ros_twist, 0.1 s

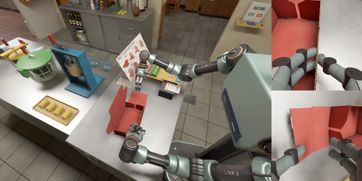R 561 -265 91, 4 62 -79, 5 79 62, 40, tips 0 -29 146, 12 28 147, -12 28 147. L 512 22 58, -3 -76 -65, -100 5 -1, 0, tips 0 7 145, 12 -6 146, -12 -6 146. Base. Camera 451 344 796, 14 -63 -76, -98 -20 -1

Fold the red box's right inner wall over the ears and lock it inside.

right_twist: {linear: {x: -0.021, y: -0.069, z: -0.161}, angular: {x: 0.00, y: 0.00, z: -0.04}}
right_gripper: {position: 0.030}
right_thumb: {thumb_x: 0.000, thumb_y: 0.031, thumb_z: 0.001}
right_index: {index_x: 0.000, index_y: -0.026, index_z: 0.000}
right_middle: {middle_x: 0.000, middle_y: -0.025, middle_z: 0.000}
left_twist: {linear: {x: 0.000, y: 0.000, z: 0.000}, angular: {x: 0.00, y: 0.00, z: 0.00}}
left_gripper: {position: 0.000}
left_thumb: {thumb_x: 0.000, thumb_y: 0.000, thumb_z: 0.000}
left_index: {index_x: 0.000, index_y: 0.000, index_z: 0.000}
left_middle: {middle_x: 0.000, middle_y: 0.000, middle_z: 0.000}
cmd_vel: {linear: {x: 0.000, y: 0.000}, angular: {z: 0.00}}
